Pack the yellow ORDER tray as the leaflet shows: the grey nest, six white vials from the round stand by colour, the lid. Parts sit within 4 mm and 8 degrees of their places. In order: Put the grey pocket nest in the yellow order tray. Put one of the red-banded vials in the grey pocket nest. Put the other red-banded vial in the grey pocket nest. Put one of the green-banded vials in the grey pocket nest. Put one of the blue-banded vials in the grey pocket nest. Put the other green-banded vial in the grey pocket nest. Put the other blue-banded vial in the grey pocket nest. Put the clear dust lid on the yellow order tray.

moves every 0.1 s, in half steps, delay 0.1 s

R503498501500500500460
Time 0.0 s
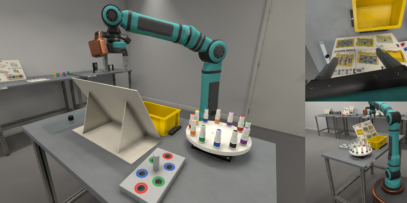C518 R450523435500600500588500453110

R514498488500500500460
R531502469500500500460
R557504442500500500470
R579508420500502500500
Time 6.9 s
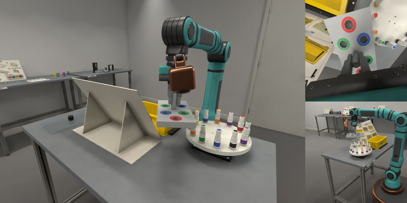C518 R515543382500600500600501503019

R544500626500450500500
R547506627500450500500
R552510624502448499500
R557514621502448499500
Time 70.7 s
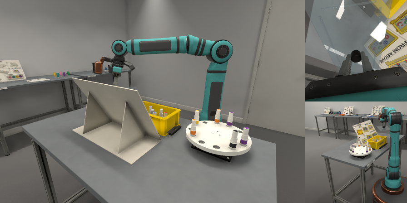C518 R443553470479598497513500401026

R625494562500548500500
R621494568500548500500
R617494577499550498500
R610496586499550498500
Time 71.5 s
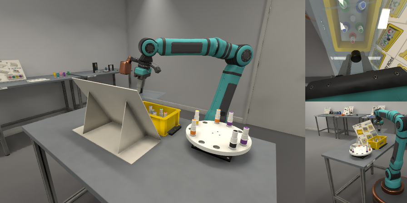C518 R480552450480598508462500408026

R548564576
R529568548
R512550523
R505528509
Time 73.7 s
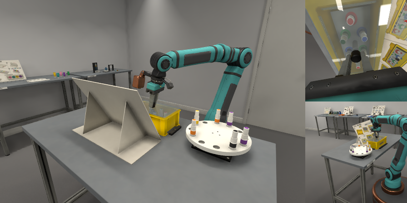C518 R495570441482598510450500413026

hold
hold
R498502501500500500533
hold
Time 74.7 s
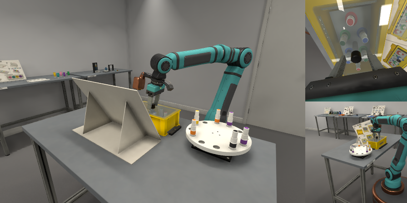C518 R495571442482598510450500413059

R499432503
R499400503
R504378511
R511370521
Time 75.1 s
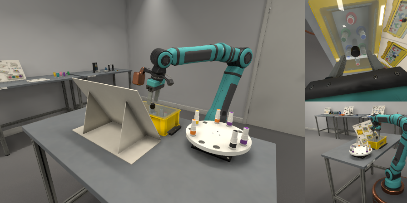C518 R495563441482598510450500413059

R517380532
R518402538
R515432533
R509462520
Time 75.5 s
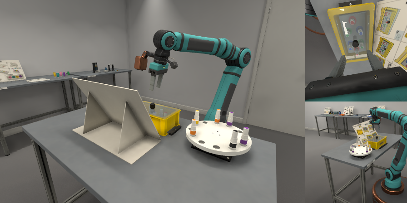C518 R500542439482598510450500413059

hold
hold
hold
hold
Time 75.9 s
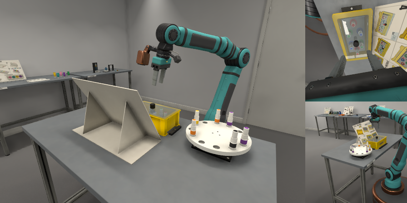C518 R501539438482598510450500413059

hold
hold
hold
hold
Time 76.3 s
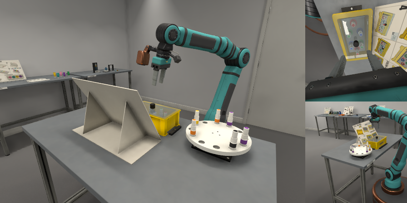C518 R501539438482598510450500413059

hold
hold
hold
hold
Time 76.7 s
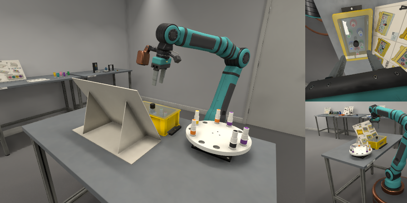C518 R501539438482598510450500413059

done
